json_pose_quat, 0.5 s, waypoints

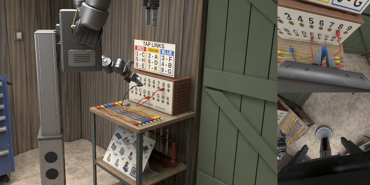R 378 -77 1444, 0 0 -100, 0 -100 0, 110. L 440 452 1020, 71 29 -64, 39 -92 1, 15. Base. Camera 1 -1576 1510, 20 94 -26, 98 -21 2
{"right": {"position": [0.378, -0.077, 1.444], "rotation": [0.000, -1.000, 0.000, 0.000], "gripper": 0.110}, "left": {"position": [0.440, 0.452, 1.020], "rotation": [0.079, -0.888, -0.180, -0.416], "gripper": 0.015}, "base": [0.000, 0.000, 0.000]}

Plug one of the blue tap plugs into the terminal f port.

{"right": {"position": [0.379, -0.077, 1.444]}, "left": {"position": [0.485, 0.493, 1.002], "rotation": [0.103, -0.876, -0.228, -0.412], "gripper": 0.000}}
